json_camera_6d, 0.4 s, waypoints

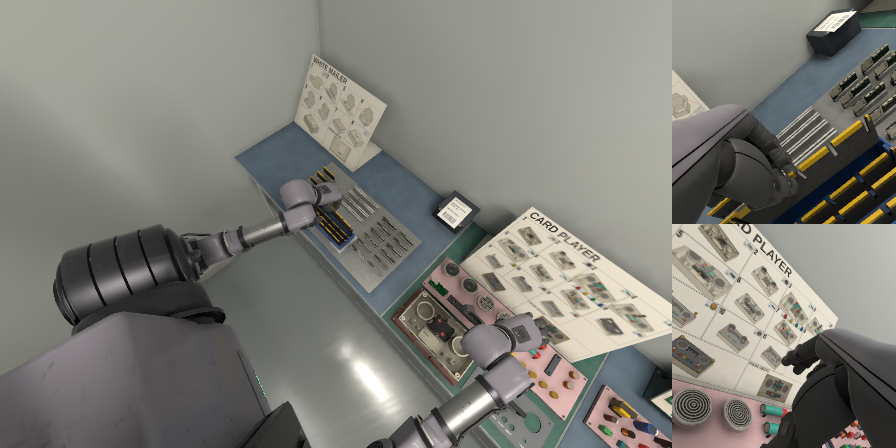R 488 284 674, 39 37 84, 89 -40 -24, 96, tips 15 -12 123, 26 105 124, 5 106 125, -16 106 122, -40 102 103. L -13 -56 858, 2 37 93, -79 57 -21, 0, tips 15 -41 124, 21 -54 126, 5 -53 125, -12 -42 56, -28 -40 52. Base. Camera 869, 0 -43 -90
{"right": {"position": [0.488, 0.284, 0.674], "rotation": [-0.248, -0.841, 0.480, 0.886, -0.397, -0.238], "gripper": 0.096, "thumb": [0.015, -0.012, 0.123], "index": [0.026, 0.105, 0.124], "middle": [0.005, 0.106, 0.125], "ring": [-0.016, 0.106, 0.122], "little": [-0.040, 0.102, 0.103]}, "left": {"position": [-0.013, -0.056, 0.858], "rotation": [0.609, 0.731, -0.308, -0.793, 0.573, -0.208], "gripper": 0.000, "thumb": [0.015, -0.041, 0.124], "index": [0.021, -0.054, 0.126], "middle": [0.005, -0.053, 0.125], "ring": [-0.012, -0.042, 0.056], "little": [-0.028, -0.040, 0.052]}, "base": [0.000, 0.000, 0.000]}

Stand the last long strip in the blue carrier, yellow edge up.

{"right": {"position": [0.488, 0.284, 0.674], "rotation": [-0.248, -0.841, 0.481, 0.886, -0.397, -0.238], "gripper": 0.096, "thumb": [0.015, -0.012, 0.123], "index": [0.026, 0.105, 0.124], "middle": [0.005, 0.106, 0.125], "ring": [-0.016, 0.106, 0.122], "little": [-0.040, 0.102, 0.103]}, "left": {"position": [-0.012, -0.051, 0.868], "rotation": [0.619, 0.718, -0.318, -0.785, 0.584, -0.208], "gripper": 0.000, "thumb": [0.018, -0.064, 0.114], "index": [0.020, -0.040, 0.120], "middle": [0.005, -0.044, 0.119], "ring": [-0.012, -0.042, 0.056], "little": [-0.027, -0.040, 0.052]}, "base": [0.000, 0.000, 0.000]}
